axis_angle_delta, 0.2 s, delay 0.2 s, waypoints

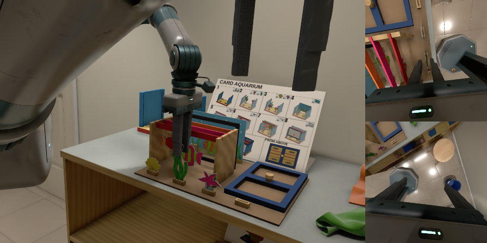R 419 -386 384, 0 -1 -100, 0 -100 1, 128. L 469 50 112, 0 1 -100, -81 -58 -1, 27. Base. Camera 174 -728 423, 34 90 -26, 94 -34 5

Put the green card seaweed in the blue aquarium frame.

right position: 0.0 0.0 0.0; rotation: 0.95 -0.10 -0.30 0.3
left position: -0.1 0.0 -5.6; rotation: -0.73 -0.68 -0.04 0.2
base: 0.0 0.0 0.0
